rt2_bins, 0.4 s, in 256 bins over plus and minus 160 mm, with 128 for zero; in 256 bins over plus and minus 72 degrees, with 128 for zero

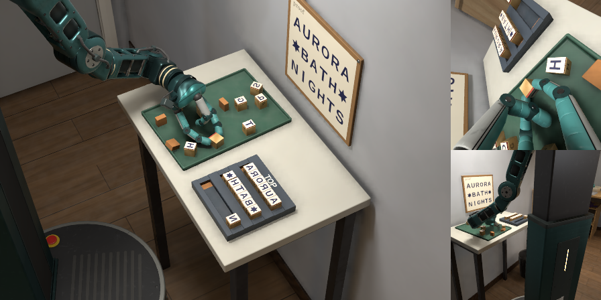R 431 49 35, 51 -60 -62, -40 47 -79, 32, tips 0 30 107, 19 11 156, -19 11 157. Base. Camera 391 -1190 1357, 4 67 -74, 100 -8 -2

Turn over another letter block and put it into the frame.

0 128 128 138 128 128 128 225 128 128 128 128 128 128 128 128 128 128 128 128
